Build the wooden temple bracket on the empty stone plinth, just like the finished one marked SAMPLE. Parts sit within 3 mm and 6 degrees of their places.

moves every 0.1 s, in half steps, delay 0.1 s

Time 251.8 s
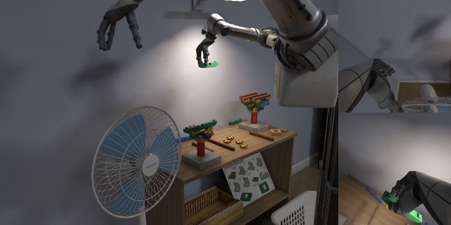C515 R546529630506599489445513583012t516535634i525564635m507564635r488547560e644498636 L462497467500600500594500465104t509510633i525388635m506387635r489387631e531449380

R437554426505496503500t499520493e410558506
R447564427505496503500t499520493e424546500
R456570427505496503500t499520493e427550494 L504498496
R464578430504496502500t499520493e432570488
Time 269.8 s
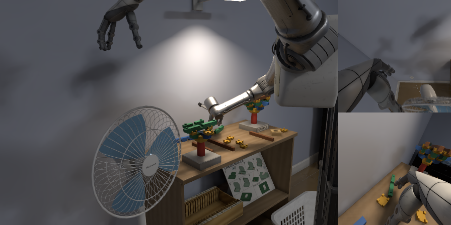C515 R567634669482595525571495570099t509494634i525609636m507609635r489544572e639560619 L462497467500600500594500465104t509510633i525388635m506387635r489387631e531449380

R501458503t502510500m500490500
R500462500t502510500i500494499m500489500
R503472495t502510500i500493499m500489500
R503482495t502511500i500491500m500489500
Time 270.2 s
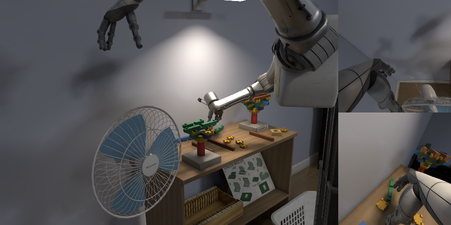C515 R566627669482595525571495570074t511507634i525599636m507595635r489544572e640557621 L462497467500600500594500465104t509510633i525388635m506387635r489387631e531449380

Rt502511500i500490500m500489500
Rt502510500i500489500m500489500
Rt501509501i500489500m500489500
Rt501508501i500489500m500495500
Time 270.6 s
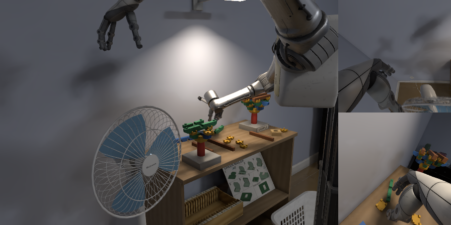C515 R566625669482595525571495570047t514520634i525587635m507581635r489544572e641557621 L462497467500600500594500465104t509510633i525388635m506387635r489387631e531449380

Rt500498500i500496500m500499500
Rt500505499i500497500m500495499r500500499
Rt500502500m500498500r500499500 B496500500
Rt500501500i500498500m500499500 B484501500
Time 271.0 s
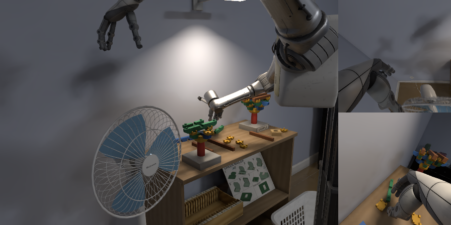C515 R566625669482595525571495570036t514524634i525578635m507575635r489544571e641557621 L462497467500600500594500465104t509510633i525388635m506387635r489387631e531449380

Rt500507498i500495499m500497499r500500499 B468501500
R511492496502500501500t500501500i500499500m501500500r500501500 B454501499
R514490494t500501500m500499500 B449501499
Rt500505500i500498500m500498500r500500499 B451502499
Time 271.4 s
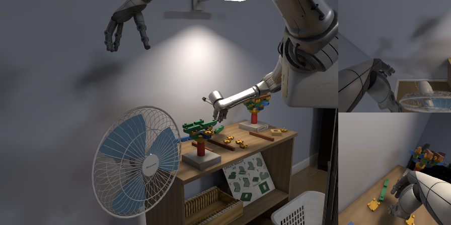C515 R577626665483595525571495570026t515530633i525574635m507571635r489543571e653556617 L472497464501600500594499465104t509510633i525388635m506387635r489387631e542449374

Rt500499500i500498500m500501500r500499500 B461501500
B476501500
Rr500500501
hold
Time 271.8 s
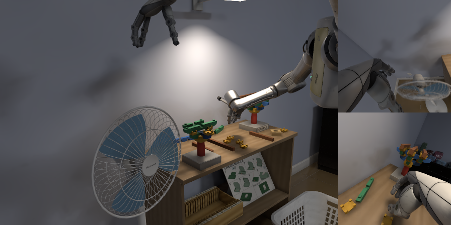C515 R595624657481595526571495570027t515530634i525573635m507572635r489543571e667557610 L491496456499600500594501465104t509510633i525388635m506387635r489387631e557449369

hold
hold
hold
hold
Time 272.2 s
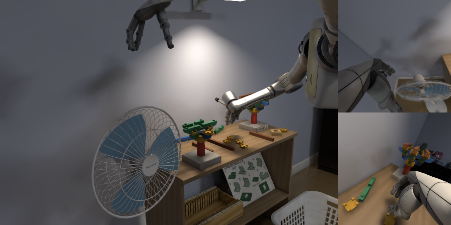C515 R592626659483595525571495570028t515528634i525573635m507573635r489543572e667557610 L487498458501600500594499465104t509510633i525388635m506387635r489387631e557449369

hold
hold
hold
hold
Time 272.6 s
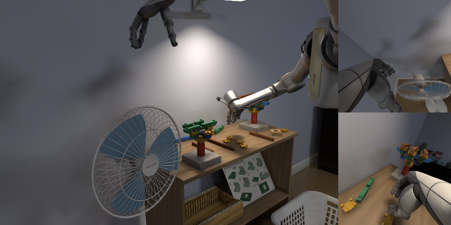C515 R594625658482595525571495570028t515528634i525573635m507573635r489543572e668557610 L489496457500600500594500465104t509510633i525388635m506387635r489387631e557449369

R504484497498492499500
R505470498498484499500
R502456501496474498500
R501450503496468496500
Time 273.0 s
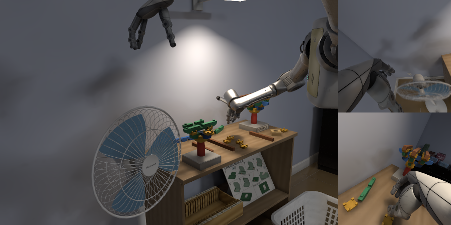C515 R593623658481595523567495574028t515528634i525573635m507573635r489543572e670554611 L489497457500600500594500465104t509510633i525388635m506387635r489387631e557449369

R500444504496464496500
R497440505496462496500e529432526
R496440509494462495500e523428525
R494440513495462493500e521428522
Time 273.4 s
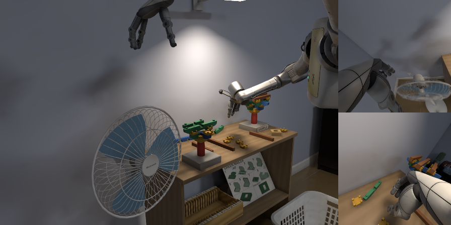C515 R593612659480597516546495589028t515528634i525573635m507573635r489543572e677542616 L489497457500600500594500465104t509510633i525388635m506387635r489387631e557449369

R491442518496462494500
R487448525496462494500
R480456535496462494500
R475464541498462495500
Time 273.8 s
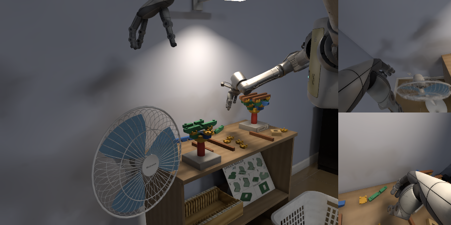C515 R591600663482598507519497598028t515528634i525573635m507573635r489543572e680528620 L489497457500600500594500465104t509510633i525388635m506387635r489387631e557449369

R473476545498462495500
R472484546498462495500
R476498548500462496500
R479512550502460496500
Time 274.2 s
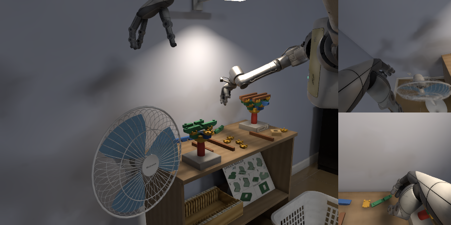C515 R585595672486599500491499600028t515528634i525573635m507573635r489543572e678522622 L489497457500600500594500465104t509510633i525388635m506387635r489387631e557449369

R485530544502460496500
R486540536503462495500
R487548525503462495500
R487552518503462495500
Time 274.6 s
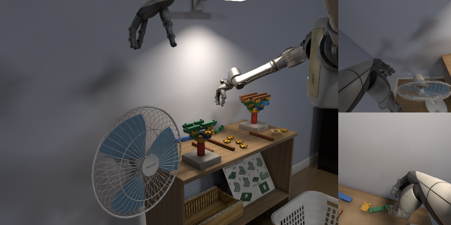C515 R581601682490599497462499593028t515528634i525573635m507573635r489543572e673524623 L489497457500600500594500465104t509510633i525388635m506387635r489387631e557449369

R487556512504462496500
R489556508504462496500
R491558504504462496500e458520499
R493556501504462496500
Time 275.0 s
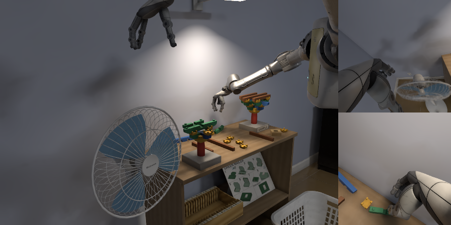C515 R578613685495600497438500578028t515528634i525573635m507573635r489543572e667529623 L489497457500600500594500465104t509510633i525388635m506387635r489387631e557449369

R495558497505464494500
R496558498506468496500
R496564498505478498500
R498568499
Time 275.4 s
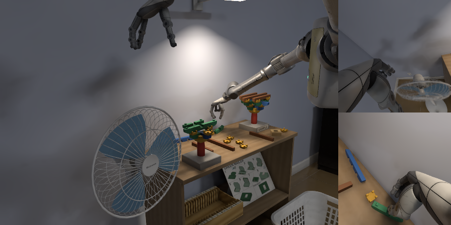C515 R577626686499600499420500559028t515528634i525573635m507573635r489543572e658533622 L489497457500600500594500465104t509510633i525388635m506387635r489387631e557449369

R499562497
R499544497
R502522496
hold
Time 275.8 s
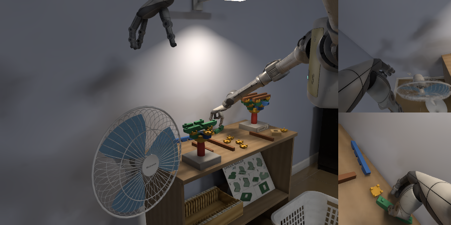C515 R576639686500600500417500556028t515528634i525573635m507573635r489543572e650542619 L489497457500600500594500465104t509510633i525388635m506387635r489387631e557449369

hold
hold
hold
hold
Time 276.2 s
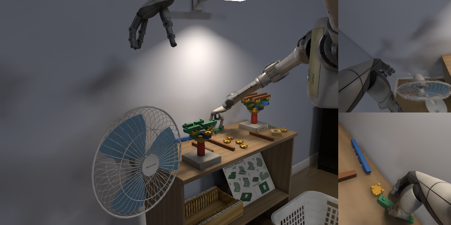C515 R576640686500600500417500556028t515528634i525573635m507573635r489543572e649542619 L489497457500600500594500465104t509510633i525388635m506387635r489387631e557449369

hold
hold
R502494496
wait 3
R504504496
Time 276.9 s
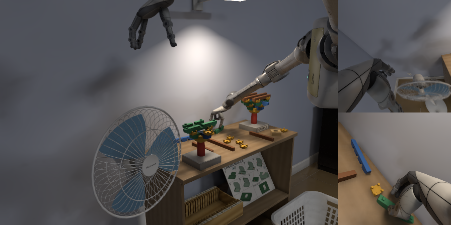C515 R576640686500600500417500556028t515528634i525573635m507573635r489543572e650542619 L489497457500600500594500465104t509510633i525388635m506387635r489387631e557449369

R505512494498500499500
R504518496
R502518496
R502520496
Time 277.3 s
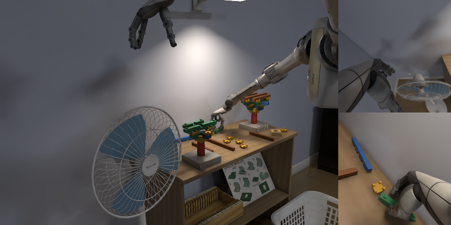C515 R577643686500600499417501556028t515528634i525573635m507573635r489543572e648544618 L489497457500600500594500465104t509510633i525388635m506387635r489387631e557449369

R501518498
R501514498
R500508496
R502502496
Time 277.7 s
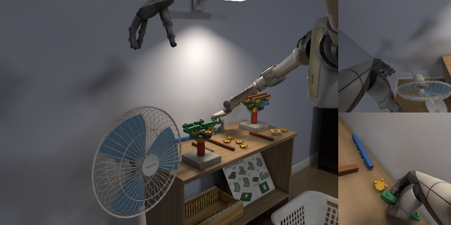C515 R577647686500600499417500556028t515528634i525573635m507573635r489543572e644548616 L489497457500600500594500465104t509510633i525388635m506387635r489387631e557449369

R502498496
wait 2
Rt500501500i500499500m500499500
Rt501504500i500496500m500496500
Ri500496500
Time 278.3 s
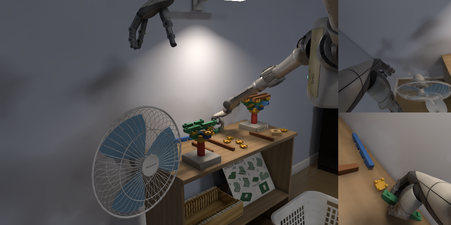C515 R577648686500600499417501556027t515529634i525572635m507573635r489543572e643549615 L489497457500600500594500465104t509510633i525388635m506387635r489387631e557449369

Rt501504500i500495500m500496500
Rt500503500i500495500m500496500
Rt500503500i500495500m500496500
Rt500503500i500495500m500495500
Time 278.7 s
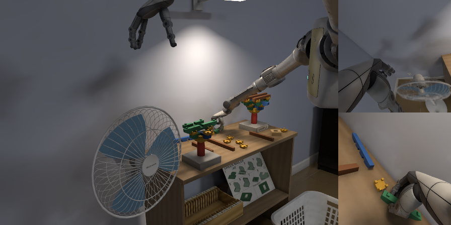C515 R577648686500600499417501556017t516533634i525566635m507567635r489543572e643549615 L489497457500600500594500465104t509510633i525388635m506387635r489387631e557449369

Rt500498500i500497500m500495500
Rt500504499i500498499m500499499
Rt501513496i499495498m499496497r500500497
Rt502522493i499493497m499494496
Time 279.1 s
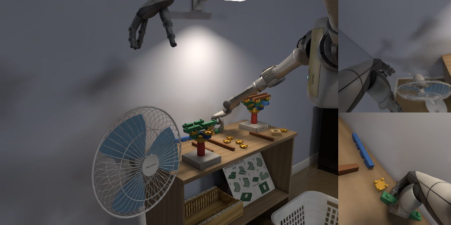C515 R577648686500600499417501556015t516533634i525564635m507565635r489543571e643549615 L489497457500600500594500465104t509510633i525388635m506387635r489387631e557449369

Rt502521493i498491497m499492496r500500497
R502494496t502520493i498490496m500491496r500500497
R502480496t501519494r500500497
R501468498t501519494r500500497
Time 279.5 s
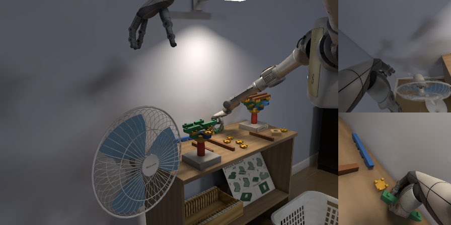C515 R577648686500600499417501556013t516536633i525564635m507565635r489543567e644549615 L489497457500600500594500465104t509510633i525388635m506387635r489387631e557449369

R502464496t501519494r500501497e516470517
R500470496t501519494r500501497
R502480496t501519494r500501497
Rt501519494r500501497
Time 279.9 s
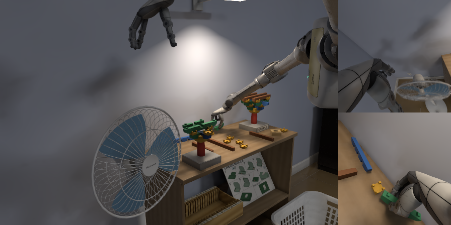C515 R577642686500600499417500556013t516535634i525564635m507565635r489544563e648543618 L489497457500600500594500465104t509510633i525388635m506387635r489387631e557449369

Rt501519494
Rt501519493r500501499
Rt501519493r500502499
Rt501519493
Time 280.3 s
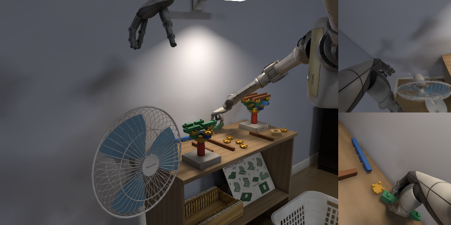C515 R577642686500600499417501556013t516536634i525564635m507565635r489546561e648542619 L489497457500600500594500465104t509510633i525388635m506387635r489387631e557449369

Rt501519494
Rt501519494
R500492496t501519494
R499476493t501519494
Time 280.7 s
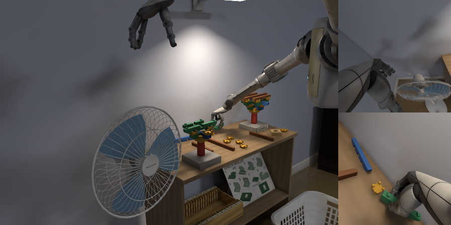C515 R577641686500600499417501556013t516535634i525564635m507565635r489547560e648542619 L489497457500600500594500465104t509510633i525388635m506387635r489387631e557449369

R499458488t501519493
R496436476t501519493
R492418462500502500500t501519493i499490497
R489408447500508500500t501519494
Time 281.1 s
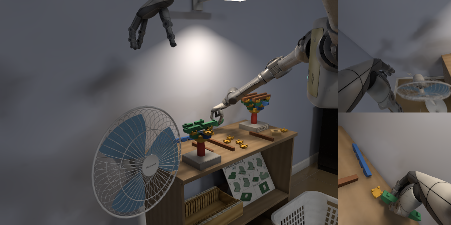C515 R576632683501600500417501556012t516536634i525564635m507565635r489547560e654537621 L489497457500600500594500465104t509510633i525388635m506387635r489387631e557449369

R485406436499512502500t501519494
R481406432499514502500t501519493
R478406428500516500500t501519493
R478410424498516499500t501519493
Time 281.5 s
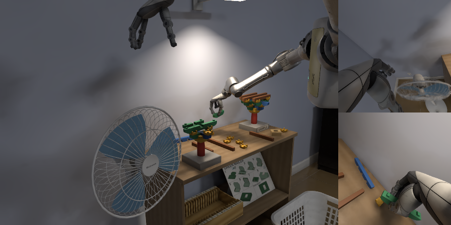C515 R572612671500600500423500564012t516536634i526564635m508565635r489547560e667528623 L489497457500600500594500465104t509510633i525388635m506387635r489387631e557449369

R479414422498516499500t501519493
R480416420498516499500t501519493
R479418418498516499500t501519493
R479418418496516498500t501519493
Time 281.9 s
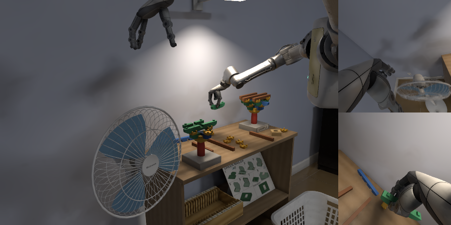C515 R568595655500600500431500573012t516536634i526564635m508565635r489547560e671520624 L489497457500600500594500465104t509510633i525388635m506387635r489387631e557449369

R478420415497514496500t501519493
R477424412497514496500t501519493e468488506
R476430410497514496500t501519494e459496506
R473440403497512496500t501519494m499491497e448508505
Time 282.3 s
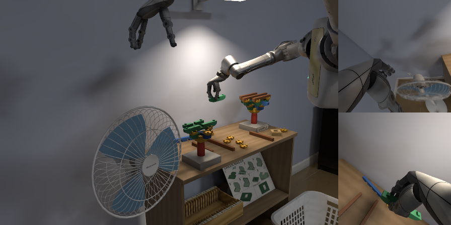C515 R563579637501600499440501580012t516536633i526564635m508565635r489547560e668515625 L489497457500600500594500465104t509510633i525388635m506387635r489387631e557449369

R472454396499508497500t501519493
R469476393t501519493
R466494389t501519493m499491496
R465512388t501519493
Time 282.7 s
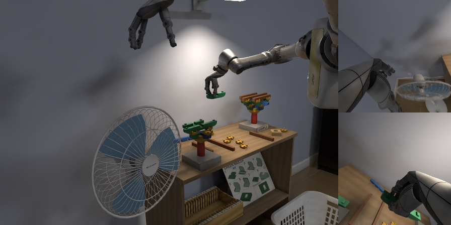C515 R557571616501600499444501583012t516536634i526564635m507565635r489547560e658519625 L489497457500600500594500465104t509510633i525388635m506387635r489387631e557449369

R463522392t501519494e410562479
R463532392t501519494e411562473
R465536395t501519494
R466538398t501519493
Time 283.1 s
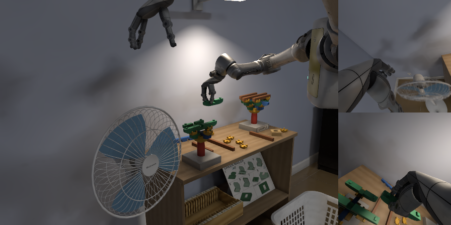C515 R549577593502600499444502583013t516536634i526564635m507565635r489547560e640532621 L489497457500600500594500465104t509510633i525388635m506387635r489387631e557449369

R468540399t501519493
R467544401t501519493e419556448
R470546404t501519493e427550445
R474542418t501519493e439544447
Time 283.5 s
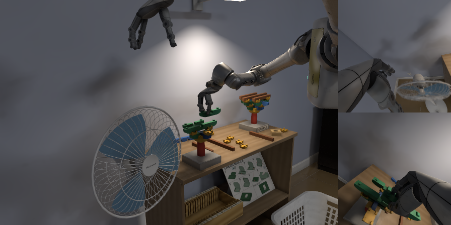C515 R541586572502600499444502583012t516536634i526564635m507565635r489547560e623546612 L489497457500600500594500465104t509510633i525388635m506387635r489387631e557449369

R480538434502500501500t501518494e454538454
R487534455t501518494e470528467
R494526472t501518494e484518478
R499514488t501519493
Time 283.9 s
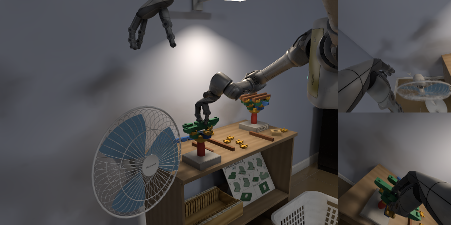C515 R537594560502600500444501583012t516536634i526564635m507565635r489547560e613554602 L488497457500600500594500465104t509510633i525388635m506387635r489387631e557449369

R501504498t501519493
Rt501519493
Rt501518494
Rt501518494
Rt501518494
Rt501518494
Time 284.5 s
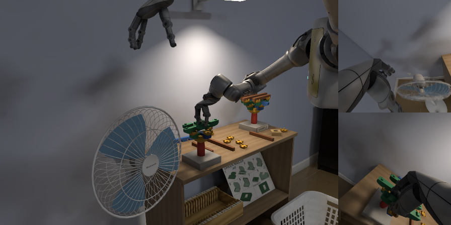C515 R537595559502600500444501583013t516536634i526564635m507565635r489547560e612555601 L489497457500600500594500465104t509510633i525388635m506387635r489387631e557449369

Rt501519493
Rt501519493
Rt501518494
R504500502t500518494
R505500503t500518494
Rt500518494
Rt500518494
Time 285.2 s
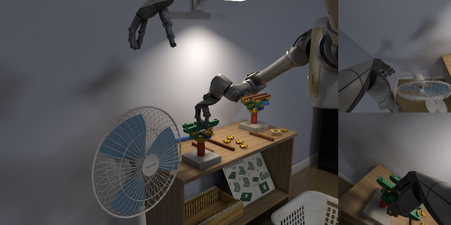C515 R537596559502600500444501583013t516536634i526564635m507565635r489547560e613555601 L489497457500600500594500465104t509510633i525388635m506387635r489387631e557449369

R502498501t500519493
Rt500519493
R502502501502500501500t500518494
R503508499505498503500t500518494
R504514497505498503500t500518494i498489496
R503514499t500518494
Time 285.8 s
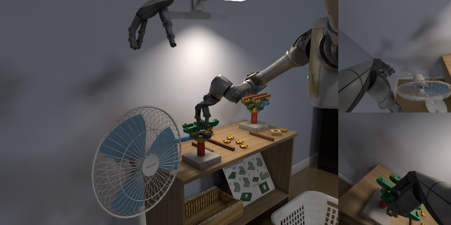C515 R537597559501600502443499582012t516536634i526564635m507565635r489547560e613555601 L489497457500600500594500465104t509510633i525388635m506387635r489387631e557449369

R503514499t500518493
R504512500t500519493
R504512502t500519493i498490496
R502508501t500519494
